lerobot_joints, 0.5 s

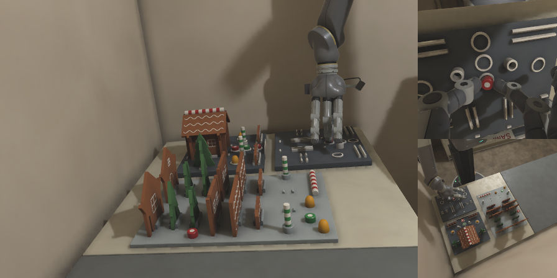R joints 53 44 5 112 3 36 -143, 401 -313 44, 6 20 -98, 27 94 21, 18, tips 0 -22 175, 30 106 171, 0 19 178, -30 106 171. Torso joints 884. Base. Camera 650 856 446, 9 -95 -30, -99 -5 -13
{"j1.pos": 53.1, "j2.pos": 44.3, "j3.pos": 5.4, "j4.pos": 112.3, "j5.pos": 3.2, "j6.pos": 35.5, "j7.pos": -143.0, "grip.pos": 12, "thumb_x.pos": 0.0, "thumb_y.pos": -21.6, "thumb_z.pos": 175.4, "index_x.pos": 30.3, "index_y.pos": 105.8, "index_z.pos": 171.0, "middle_x.pos": 0.0, "middle_y.pos": 19.2, "middle_z.pos": 177.8, "ring_x.pos": -30.3, "ring_y.pos": 105.8, "ring_z.pos": 171.0, "t1.pos": 883.6, "forward.pos": 0.0, "left.pos": 0.0, "turn_left.pos": 0.0}

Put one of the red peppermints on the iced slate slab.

{"j1.pos": 45.0, "j2.pos": 42.6, "j3.pos": 0.2, "j4.pos": 115.7, "j5.pos": 2.3, "j6.pos": 28.4, "j7.pos": -134.6, "grip.pos": 2, "thumb_x.pos": 0.0, "thumb_y.pos": -19.2, "thumb_z.pos": 174.8, "index_x.pos": 30.3, "index_y.pos": 105.7, "index_z.pos": 171.0, "middle_x.pos": 0.0, "middle_y.pos": 14.5, "middle_z.pos": 176.4, "ring_x.pos": -30.3, "ring_y.pos": 105.7, "ring_z.pos": 171.0, "t1.pos": 883.5, "forward.pos": -0.1, "left.pos": 0.0, "turn_left.pos": 0.0}
